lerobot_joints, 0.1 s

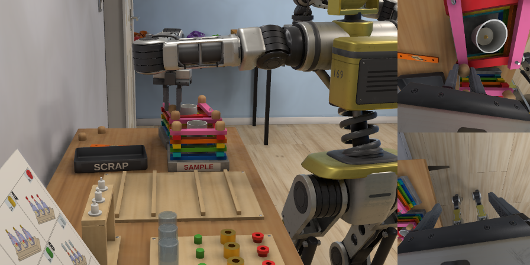R joints 104 20 -86 98 -76 97 -101, 403 -31 243, 0 0 -100, 0 -100 0, 110. L joints 49 84 -48 112 87 -92 4, 359 406 123, 0 0 -100, -39 -92 0, 26. Torso joints 375. Base. Camera -1221 733 509, 93 -24 -28, -25 -97 1
{"right_j1.pos": 103.7, "right_j2.pos": 20.2, "right_j3.pos": -85.6, "right_j4.pos": 97.6, "right_j5.pos": -75.9, "right_j6.pos": 97.2, "right_j7.pos": -101.2, "right_grip.pos": 100, "left_j1.pos": 48.7, "left_j2.pos": 84.4, "left_j3.pos": -48.0, "left_j4.pos": 112.4, "left_j5.pos": 86.8, "left_j6.pos": -91.9, "left_j7.pos": 3.8, "left_grip.pos": 23, "t1.pos": 375.2, "forward.pos": 0.0, "left.pos": 0.0, "turn_left.pos": 0.0}

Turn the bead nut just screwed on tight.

{"right_j1.pos": 103.7, "right_j2.pos": 20.2, "right_j3.pos": -85.5, "right_j4.pos": 97.6, "right_j5.pos": -75.9, "right_j6.pos": 97.2, "right_j7.pos": -101.2, "right_grip.pos": 100, "left_j1.pos": 48.1, "left_j2.pos": 84.7, "left_j3.pos": -47.5, "left_j4.pos": 112.4, "left_j5.pos": 87.0, "left_j6.pos": -91.7, "left_j7.pos": -23.4, "left_grip.pos": 0, "t1.pos": 375.3, "forward.pos": 0.0, "left.pos": 0.0, "turn_left.pos": 0.0}
